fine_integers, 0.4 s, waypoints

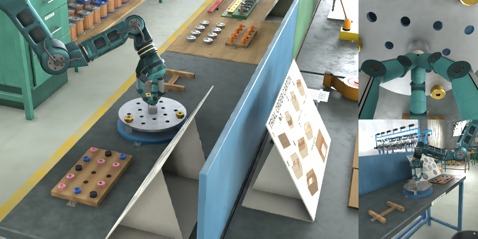R 503 -97 98, 1 0 -100, -36 93 -1, 0, tips 0 -9 153, 6 3 153, -8 4 153. Base. Camera -132 -1537 940, 39 77 -50, 89 -45 1
50252,-9653,9756,-5700,30766,-98,0,0,-854,15291,584,337,15267,-759,438,15270,0,0,0

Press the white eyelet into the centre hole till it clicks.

49777,-9547,7951,-5727,30886,-19,0,0,-56,14988,-420,-265,14764,145,-64,14768,0,0,1
